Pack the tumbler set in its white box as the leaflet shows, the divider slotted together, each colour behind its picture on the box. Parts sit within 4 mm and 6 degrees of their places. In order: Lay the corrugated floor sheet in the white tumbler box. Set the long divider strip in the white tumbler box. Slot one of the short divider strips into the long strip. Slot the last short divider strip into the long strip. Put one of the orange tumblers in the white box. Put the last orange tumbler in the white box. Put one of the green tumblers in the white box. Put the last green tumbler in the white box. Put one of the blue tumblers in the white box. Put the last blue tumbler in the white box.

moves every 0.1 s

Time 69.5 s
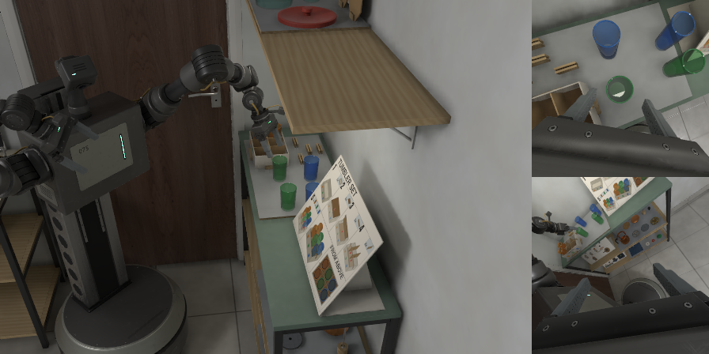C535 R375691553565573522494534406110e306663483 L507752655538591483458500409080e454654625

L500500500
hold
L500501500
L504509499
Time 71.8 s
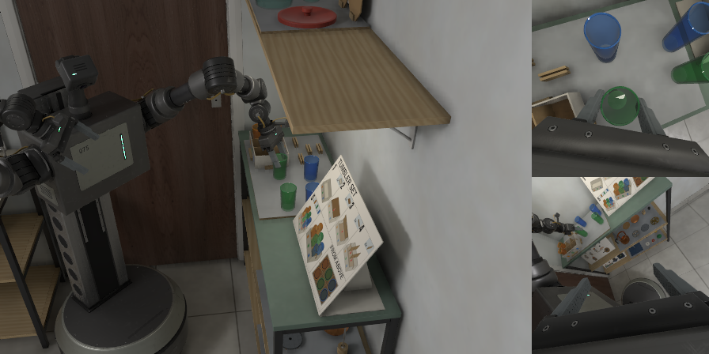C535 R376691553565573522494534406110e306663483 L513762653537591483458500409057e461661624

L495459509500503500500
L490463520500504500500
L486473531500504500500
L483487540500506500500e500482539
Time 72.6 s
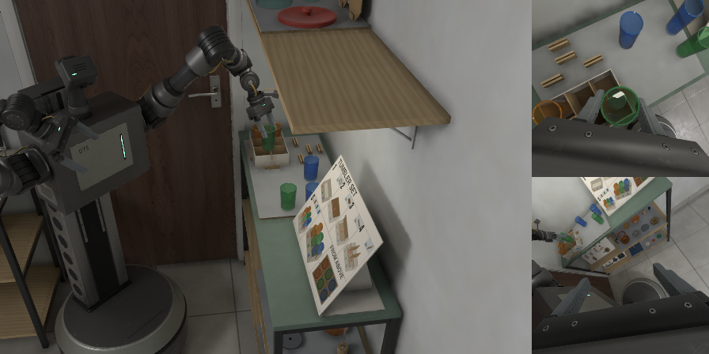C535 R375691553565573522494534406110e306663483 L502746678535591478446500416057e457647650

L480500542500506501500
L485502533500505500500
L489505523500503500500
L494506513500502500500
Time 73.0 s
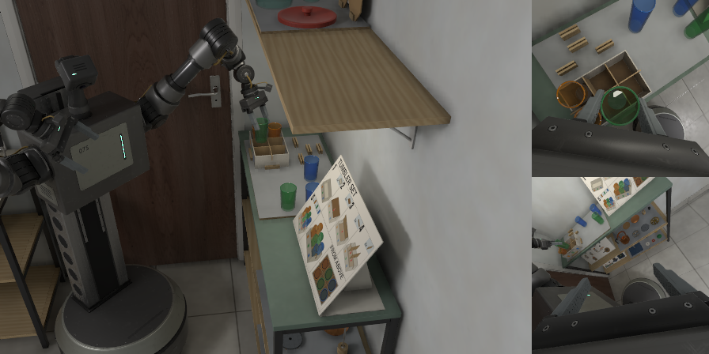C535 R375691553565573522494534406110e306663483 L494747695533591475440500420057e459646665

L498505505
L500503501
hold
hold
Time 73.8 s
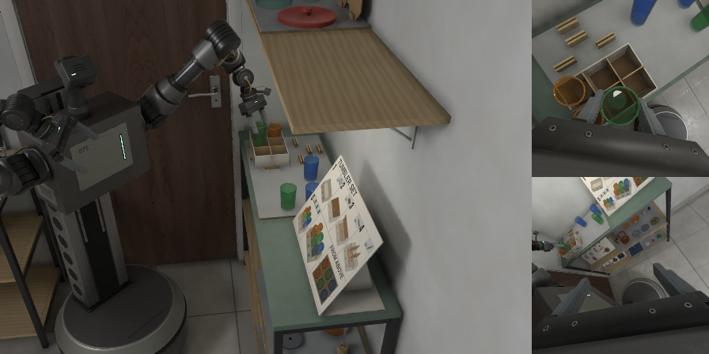C535 R375691553565573522494534406110e306663483 L493753696533591474439500421057e461649668

L500527500e514516508
L500525500e513515507
L500519500
L499511500
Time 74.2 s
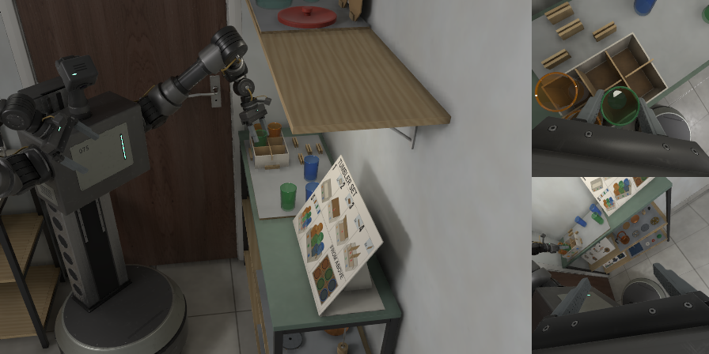C535 R375691553565573522494534406110e306663483 L493763696533591474439499421057e466655671

L499507500500500500510
L499503500500500500509
L500501500
hold
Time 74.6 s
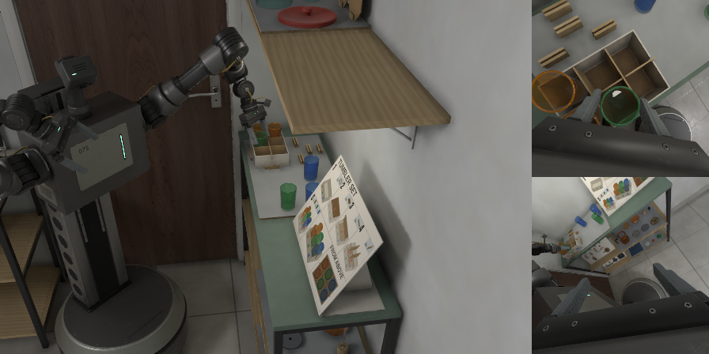C535 R375691553565573522494534406110e306663483 L493764696533591474439499421066e467656672

hold
hold
L496490503
L493480505500500500514
L493477500
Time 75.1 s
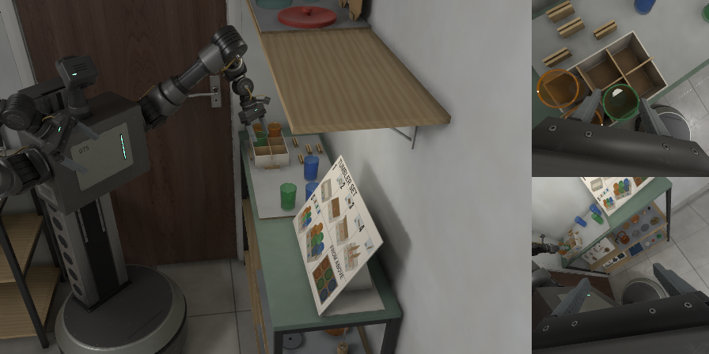C535 R375691553565573522494534406110e306663483 L492761697533591474439500421066e465654672

L496481492
L504486477500499500500
L510490463
L513494451500498500500
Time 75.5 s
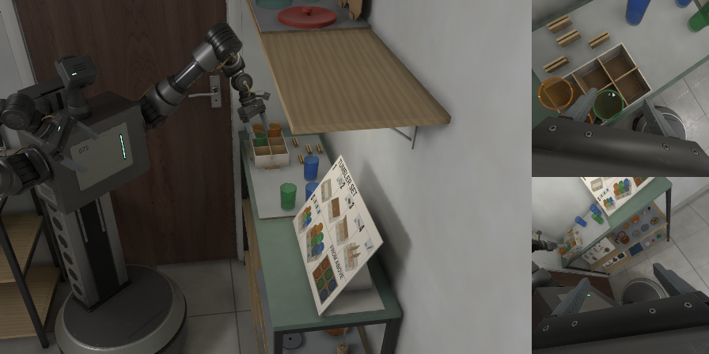C535 R375691553565573522494534406110e306663483 L493754689533591475440500420080e462650662

L514495445500498499500e491498449
L514495443500498499500e488499447
L514495443
L515496443499498499500
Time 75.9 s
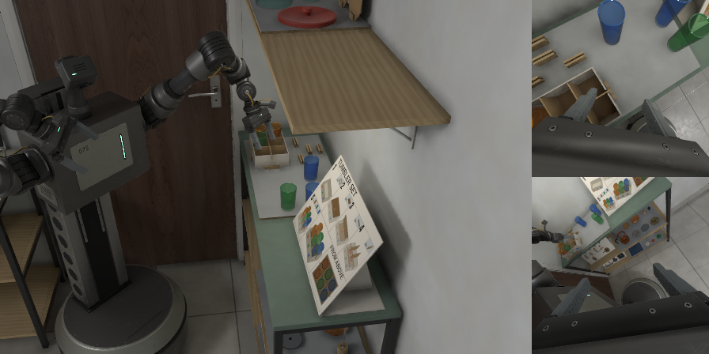C535 R375691553565573522494534406110e306663483 L499752666534591476442500419080e457650639

L515496443499498499500
L515496442499498500500
L515495443500498499500
L514496443500498499500e476510458
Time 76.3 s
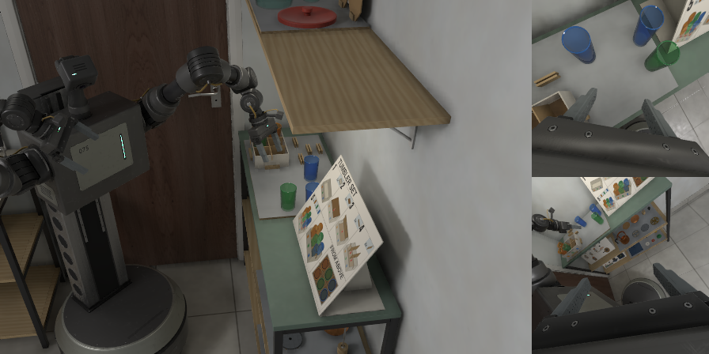C535 R375691553565573522494534406110e306663483 L505751642536590476445500417080e450654618

L514496443499498499500
L514496445499498499500
L514497449
L512501459500499500500
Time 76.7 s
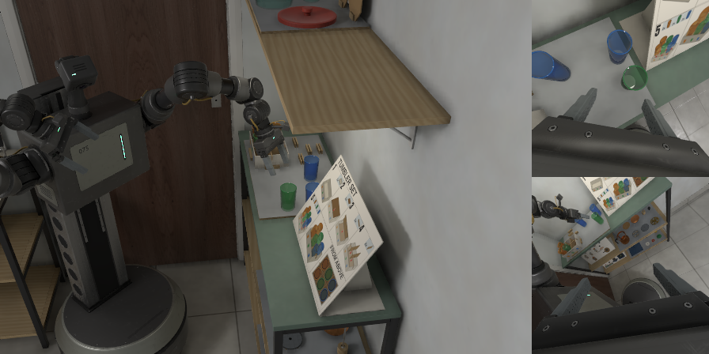C535 R375691553565573522494534406110e306663483 L510749622537590477447500415080e441659604

L510506471499499500500
L508508485
L505507494
L502503499500500499500
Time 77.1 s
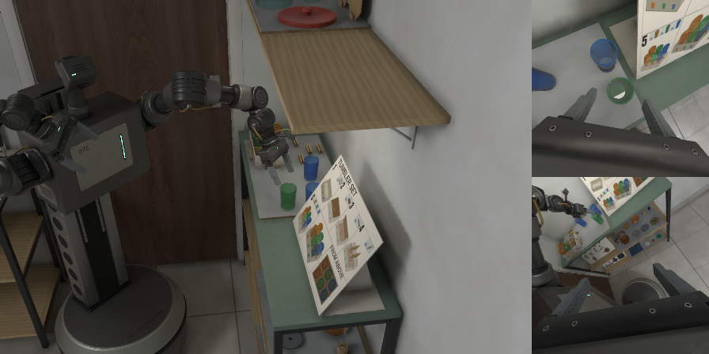C535 R375691553565573522494534406110e306663483 L514752611537590477448500415080e441663600

hold
hold
hold
L503510498
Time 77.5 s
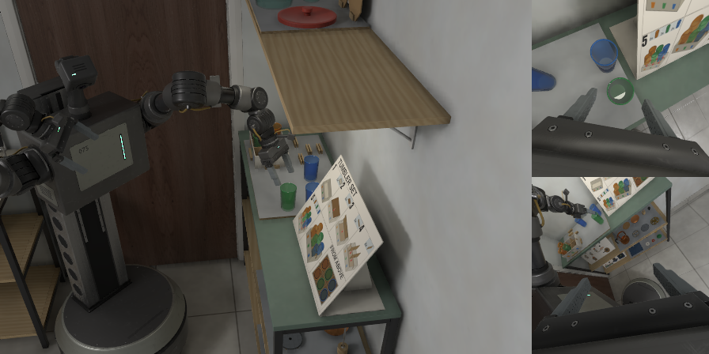C535 R375691553565573522494534406110e306663483 L514752611538590477448500415080e440663600

L506520495e510511499
L509528493
L511528493
L509523495
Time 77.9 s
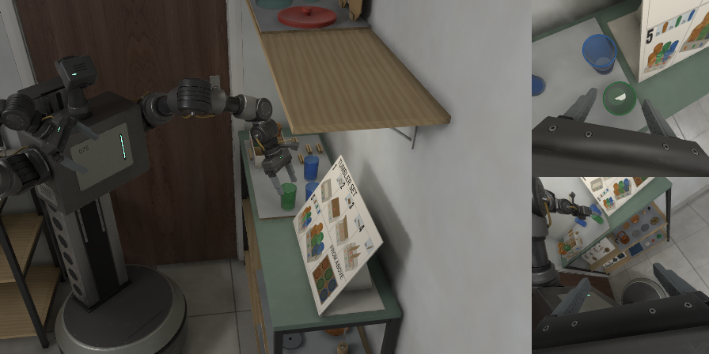C535 R375691553565573522494534406110e306663483 L518762609537590477448500415080e445669598

L506513497
L502505499
hold
hold
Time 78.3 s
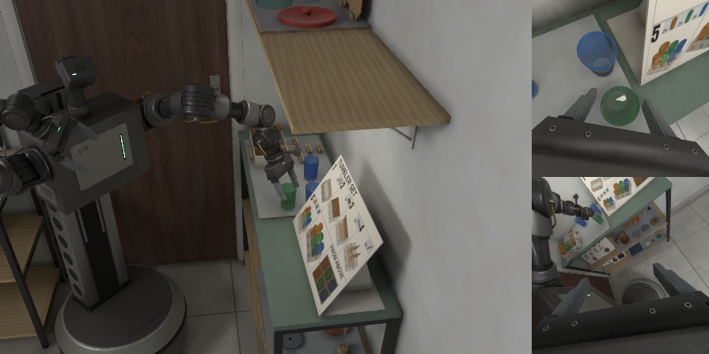C535 R375691553565573522494534406110e306663483 L519766608538590477448500415080e447672598

L500500500500500500472
hold
hold
hold
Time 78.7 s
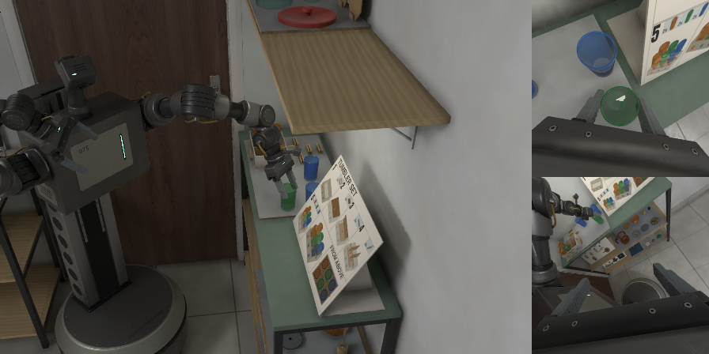C535 R375691553565573522494534406110e306663483 L519766608538590477448500415058e447672598

hold
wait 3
L500489500
L500477500
L500461500
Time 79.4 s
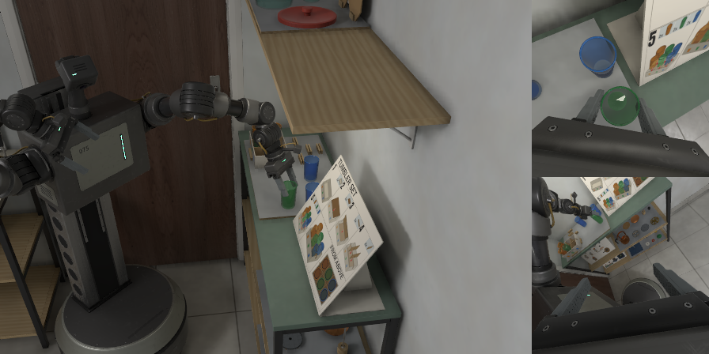C535 R375691553565573522494534406110e306663483 L519762608537590477448500415057e445670598

L499451502500501500500
L499450510e489468517
L498458520500501500500
L497471534499501500500
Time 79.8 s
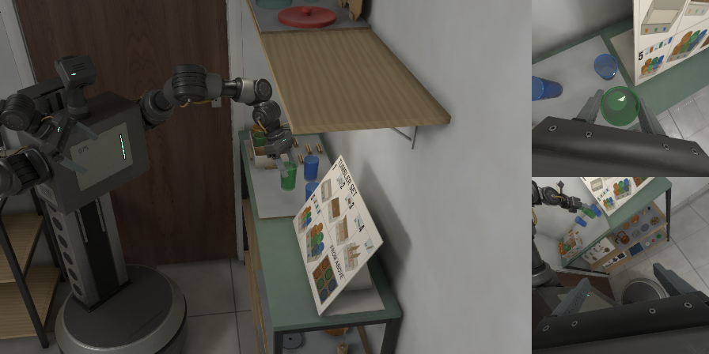C535 R375691553565573522494534406110e306663483 L519743612537590477447500415057e441658604

L496484545
L495493553500502501500
L495498556
L495500557500502500500
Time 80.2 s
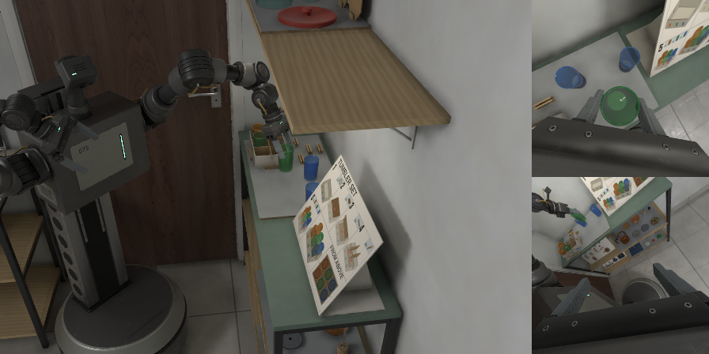C535 R375691553565573522494534406110e306663483 L517738632536590475445500417057e446652616

L494500556e517490538
L494500557500501500500e516490541
L494499557500501500500e515492542
L494500556500502500500e515494543
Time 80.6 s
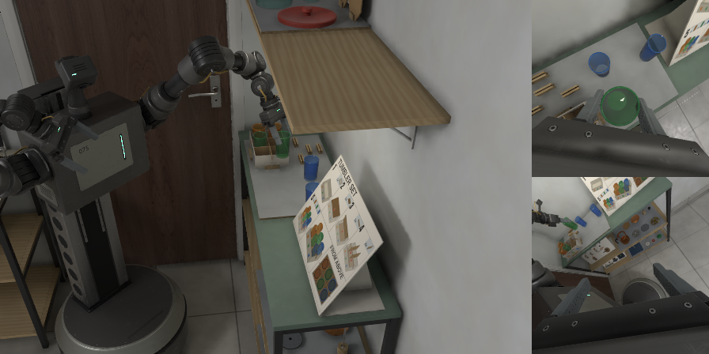C535 R375691553565573522494534406110e306663483 L515738655536590474443500418057e453648632

L494500556e513495544
L495500556e512496545
L495499556500501500500e510498546
L495499554501502500500e508500546
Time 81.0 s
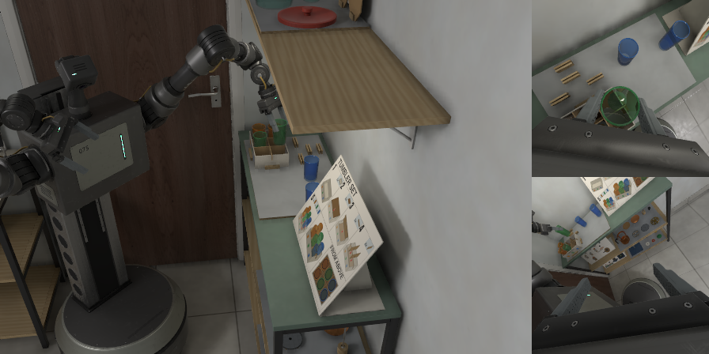C535 R375691553565573522494534406110e306663483 L512739676536590474442499419057e458647652

L495501551
L495505542500501500500
L496512531
L498519517
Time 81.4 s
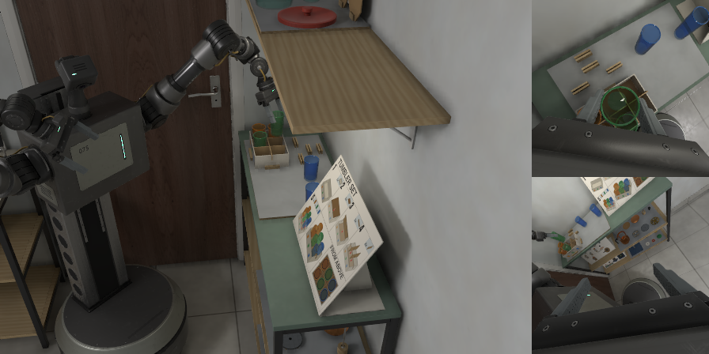C535 R375691553565573522494534406110e306663483 L510741696535590473440499420057e461649667

L500523507
L500520501
L500511500
L499504500
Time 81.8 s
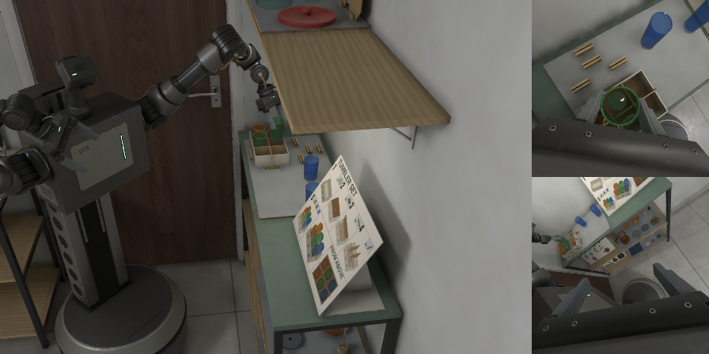C535 R375691553565573522494534406110e306663483 L510749698535590473440500420057e465653670

hold
hold
hold
L500507499
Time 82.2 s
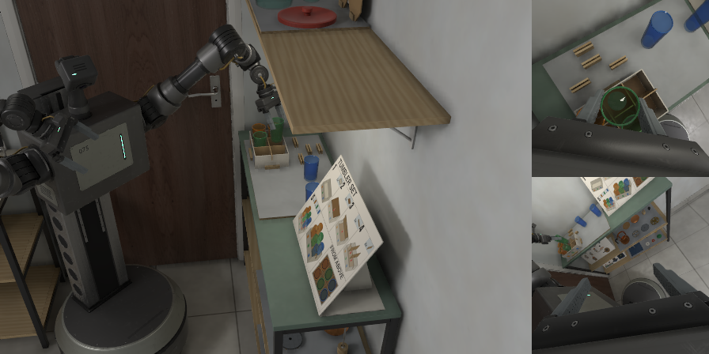C535 R375691553565573522494534406110e306663483 L510749698535590473440500420057e465653670

L500515499
L500524500
L501528501
L500525501
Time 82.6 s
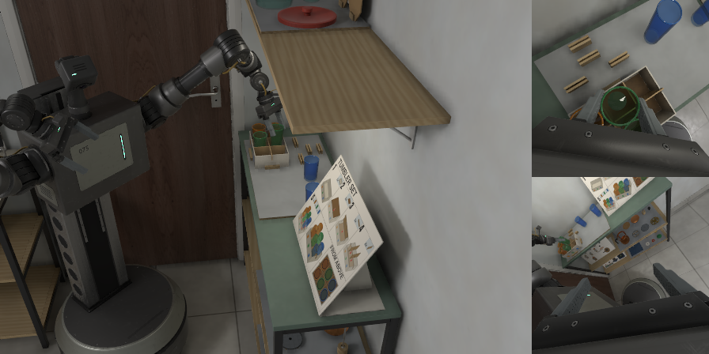C535 R375691553565573522494534406110e306663483 L510758698535590473440500420057e469659671

L499519500
L499511499
L499507499500501500510e502503503
L500503500500501500509e500500503
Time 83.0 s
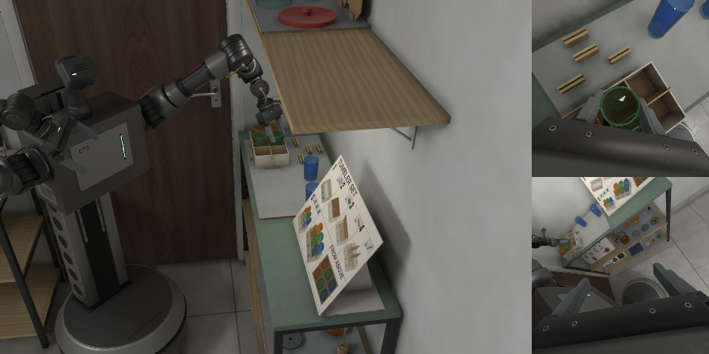C535 R375691553565573522494534406110e306663483 L510764698535590473440500420057e471662672

L500501501500500500500
hold
hold
hold
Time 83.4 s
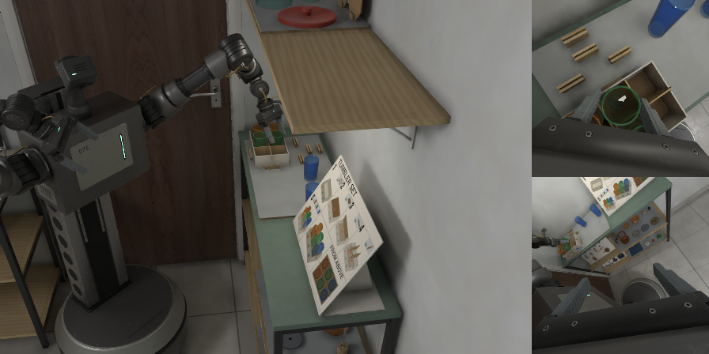C535 R375691553565573522494534406110e306663483 L510764698535590473440500420066e471662673

hold
hold
L496490502
L493480504500500500514
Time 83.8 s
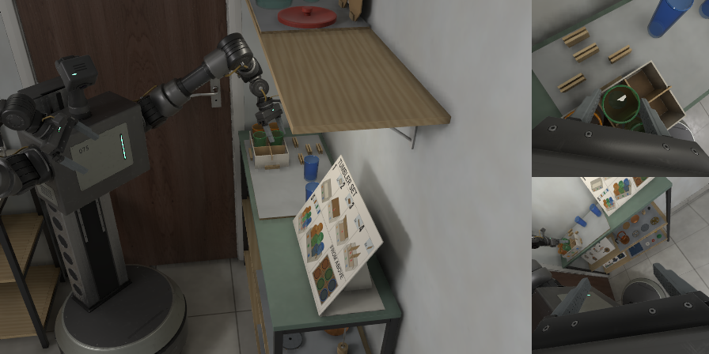C535 R375691553565573522494534406110e306663483 L510763698535590473440500420066e471661673

L494477502
L499481495500499500500
L510486482500497500500
L520490469500495500500
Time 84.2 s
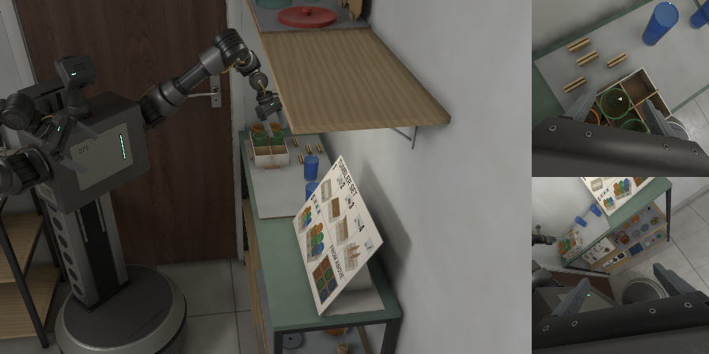C535 R375691553565573522494534406110e306663483 L511755695536590474442500418080e467656668

L527492458500494500500
L530492453500493499500e496498458
L531492451500492499500e494499458
L531492451500492499500
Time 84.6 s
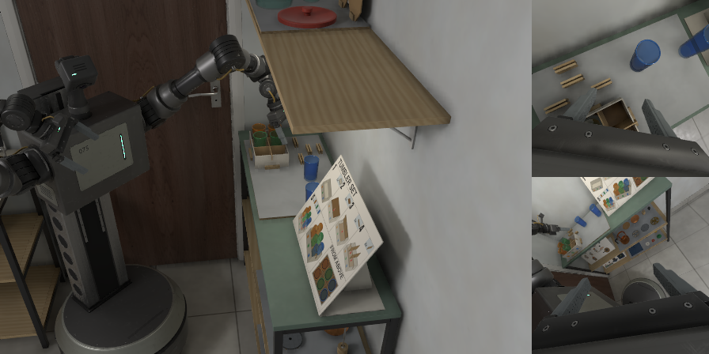C535 R375691553565573522494534406110e306663483 L522752678539589477450500414080e466656652

L531492452500493499500
L529494455499494499500
L524499464499495499500
L519504475500496499500
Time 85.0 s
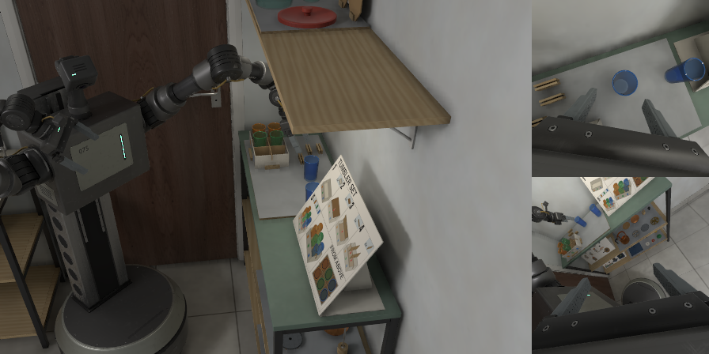C535 R375691553565573522494534406110e306663483 L533750660541589481458500409080e465658638

L512507487
L506506495
L502504500
hold
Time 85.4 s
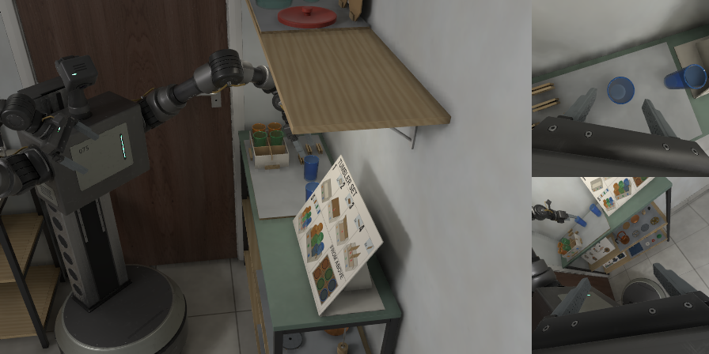C535 R375691553565573522494534406110e306663483 L537752656542589481459500409080e466661635

hold
hold
L504509498
L509519495499499501500
L513527494e513518502
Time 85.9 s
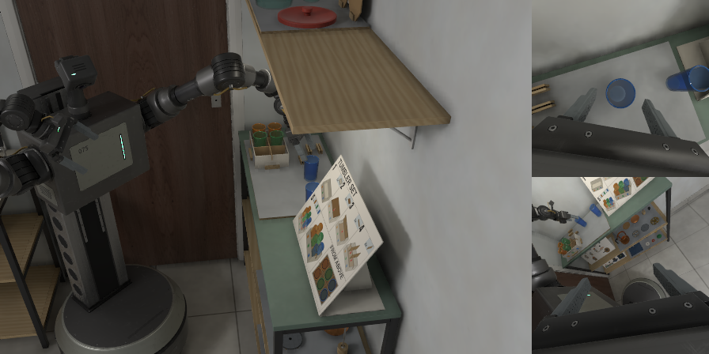C535 R375691553565573522494534406110e306663483 L539757655541589481460499408080e468664635

L514528493e513519501
L510522495e510516500
L505513497e505510499
L502505499
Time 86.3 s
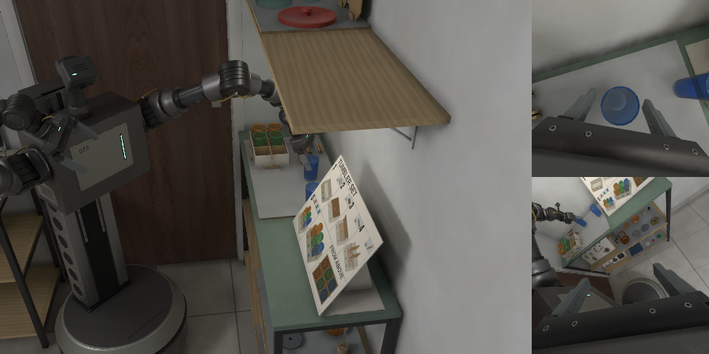C535 R375691553565573522494534406110e306663483 L543765653541589481460499408080e472670635

hold
hold
L500500500500500499471
L500500500
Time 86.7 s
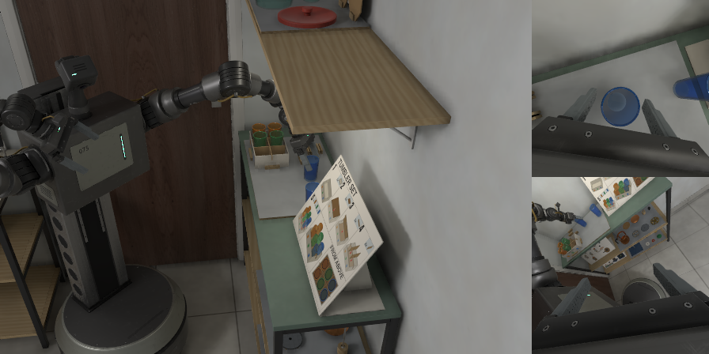C535 R375691553565573522494534406110e306663483 L543765653542589481460499408075e472671635

L500500500
hold
hold
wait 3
L500489500
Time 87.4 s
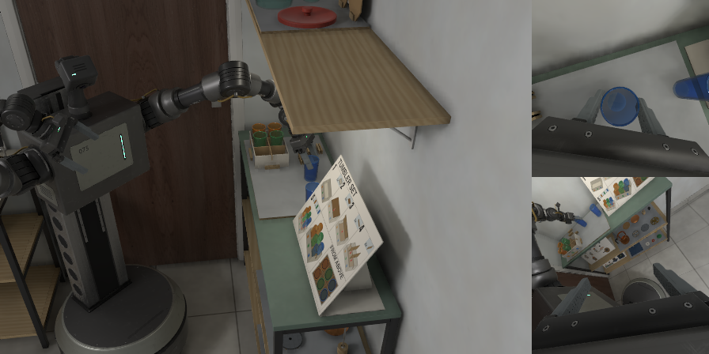C535 R375691553565573522494534406110e306663483 L543765653542589481460499408057e472671635

L499476501500501500500
L494463503500502500500
L487458506500503500500
L476464513500504500500
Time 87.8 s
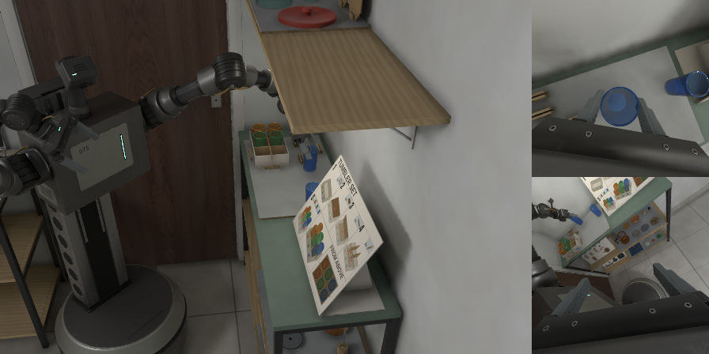C535 R375691553565573522494534406110e306663483 L541753655542589480458500409057e467663636

L464475519500505501500e483473509
L456489524500506501500e485477511
L451496527500507500500e488480514
L448500528500507500500e490483517
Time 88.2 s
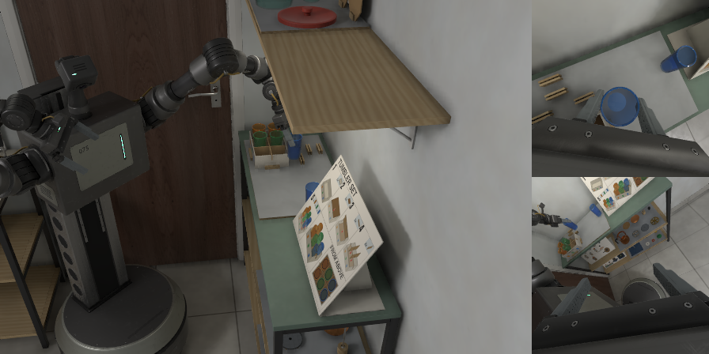C535 R375691553565573522494534406110e306663483 L524746664540589477451500413057e461653640

L448500528500507501500e491484520
L450501528500506501500e492486523
L452501526500506501500e492487525
L461503521500505501500e495491522
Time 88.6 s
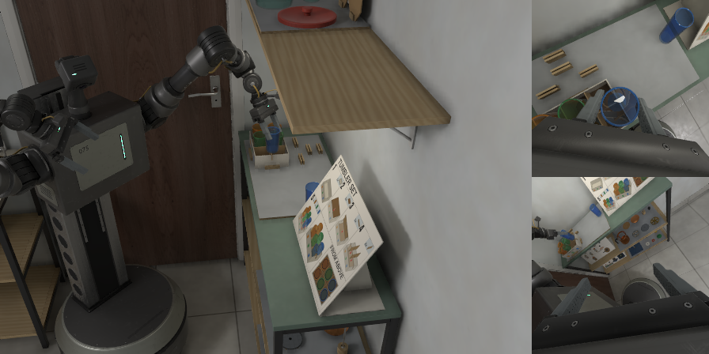C535 R375691553565573522494534406110e306663483 L506746674538589474444500417057e457647649

L472505515500504501500e498495518
L484507508
L494506503500502500500
L499504501
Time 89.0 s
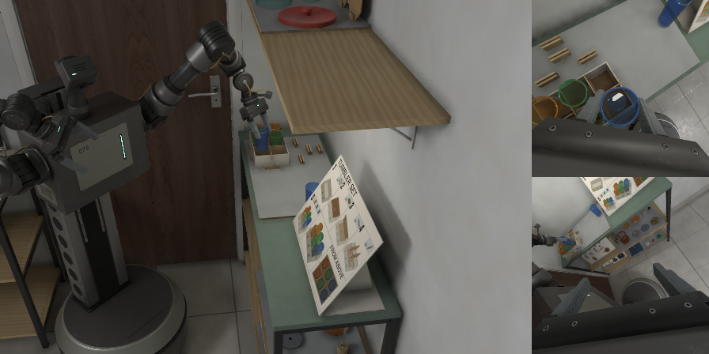C535 R375691553565573522494534406110e306663483 L496748679536589472440499420057e457646655

hold
hold
hold
L500507501
L500516501
